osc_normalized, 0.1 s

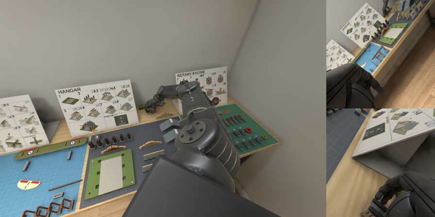R 467 -583 825, 0 0 -100, 92 40 1, 36, tips 13 15 105, 20 63 105, 5 64 105, -8 34 55, -18 33 50. L 300 448 1043, 0 0 -100, -50 87 0, 22, tips 12 -15 104, 13 -64 105, 5 -37 62, -8 -34 55, -18 -33 50. Base. Head -62 43. Camera 91 -73 1448, 34 -64 -69, -88 -47 0

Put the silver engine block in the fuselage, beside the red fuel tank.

[0.000, 0.000, 0.000, 0.000, 0.000, 0.000, 0.37, 0.000, 0.000, 0.000, 0.000, 0.000, 0.000, 0.000, 0.000, 0.000, 0.000, 0.000, 0.000, 0.000, 0.000, 0.000, 0.000, 0.000, 0.000, 0.000, 0.000, 0.000, 0.43, 0.000, 0.000, 0.000, 0.000, 0.000, 0.000, 0.000, 0.000, 0.000, 0.000, 0.000, 0.000, 0.000, 0.000, 0.000, 0.000, 0.000, 0.000, 0.000, 0.000]
